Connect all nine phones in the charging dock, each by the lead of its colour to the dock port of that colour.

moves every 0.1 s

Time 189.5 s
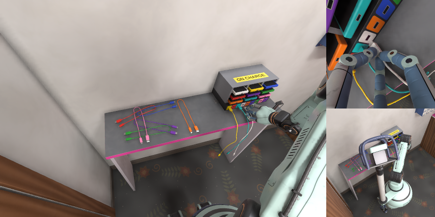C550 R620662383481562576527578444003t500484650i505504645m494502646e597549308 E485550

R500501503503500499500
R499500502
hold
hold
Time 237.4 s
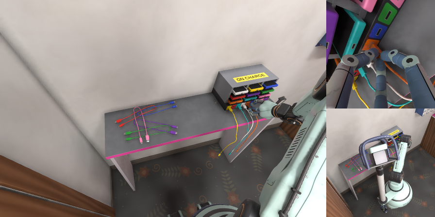C550 R627662389482567572518574436003t500487649i506505646m494505646e598552310 E485550

hold
hold
R499501503
R499501505
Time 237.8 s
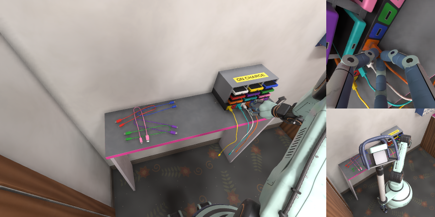C550 R627662390482567572518574436003t500488649i506505646m494505646e598552310 E485550

R498501507
R498501508
R498501509
R497501509
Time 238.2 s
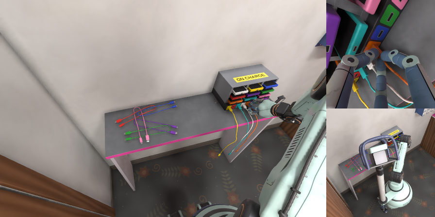C550 R626662391482567572518574435003t500488649i506505646m494506646e597552310 E485550

R498500508
hold
R498501507
hold
hold
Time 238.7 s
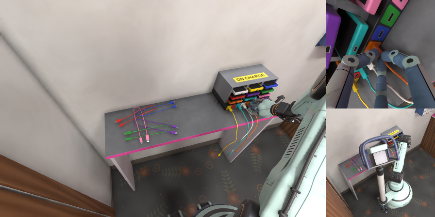C550 R626661391482567572518574435003t500489649i506506646m494506646e597552311 E485550

R499501503
R500501500
hold
hold
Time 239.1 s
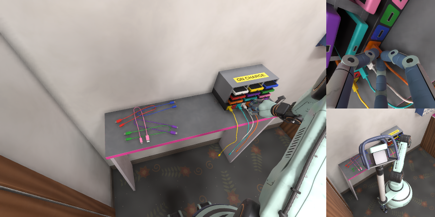C550 R627662390482567572518574436003t500488649i506505646m494505646e597552310 E485550

Rt500493500i500497497m499499498
Rt500491499i507504500m493504500
Rt500491498
Rt500491497i507504499m493505499
